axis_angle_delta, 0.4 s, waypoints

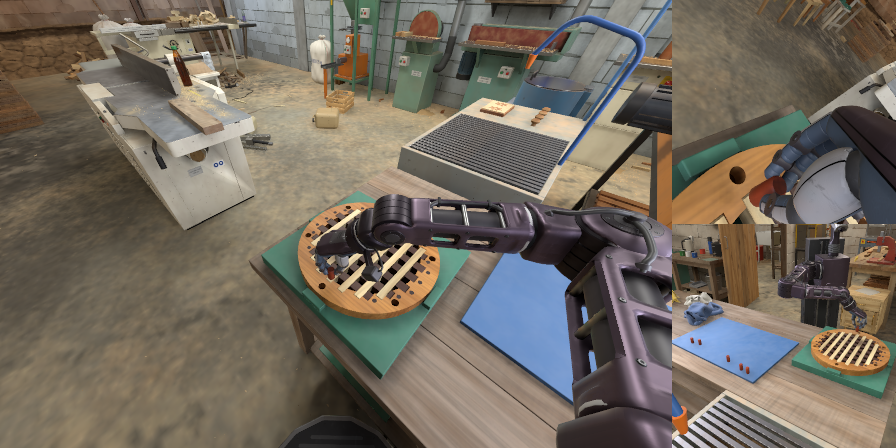R 427 15 111, 2 3 -100, 35 94 3, 9, tips 12 28 104, 20 49 106, 5 49 105, -8 36 47, -19 35 43. Base. Camera 133 0 537, 71 1 -70, 2 -100 0

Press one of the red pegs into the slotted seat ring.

position: -1.2 2.0 -0.8; rotation: 0.70 0.64 -0.32 0.2; gripper: 0.0; thumb: 0.1 1.1 -0.3; index: -0.1 -0.6 -0.2; middle: 0.0 -0.4 -0.2; ring: 0.0 0.0 0.0; little: 0.1 -0.1 0.0
base: 0.0 0.0 0.0
